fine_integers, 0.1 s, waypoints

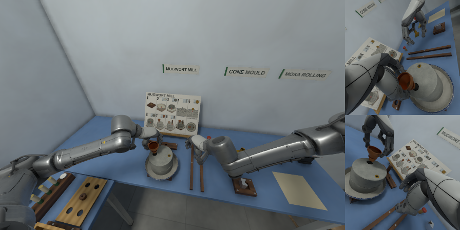R 540 -26 192, 14 10 -98, 81 56 18, 44, tips 14 21 134, 26 81 135, 7 81 135, -10 43 71. L 535 186 205, 9 0 -100, -67 74 -6, 50, tips 13 -16 134, 26 -83 135, 7 -83 135, -11 -46 60. Base. Camera 142 15 717, 80 13 -59, 16 -99 0
54019,-2566,19247,14128,27067,2445,4353,1375,2100,13375,2581,8057,13527,656,8089,13489,-1043,4341,7125,53511,18649,20538,-10970,28524,-472,5048,1293,-1628,13425,2567,-8290,13532,675,-8302,13537,-1068,-4622,6002,0,0,0

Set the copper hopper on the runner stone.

54098,-2532,19230,14204,27163,2515,4235,1398,2131,13358,2576,8052,13550,663,8163,13540,-1040,4342,7114,53088,18444,19946,-10963,28588,-455,3555,1401,-3664,13105,2461,-7414,13456,696,-7316,13345,-1065,-4603,6024,20,39,-1
